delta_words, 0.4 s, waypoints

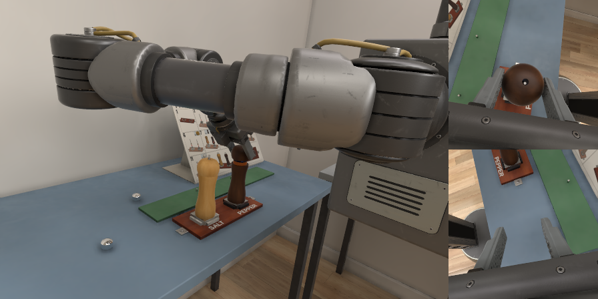R 258 230 929, -49 76 -43, -66 0 75, 52. L 68 221 744, 44 77 47, 73 -1 -68, 54. Camera 392, 2 28 96, 100 -9 0

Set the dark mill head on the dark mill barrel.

R right 0 tipaway 0 L left 1 down 15 tipaway 0 close 10
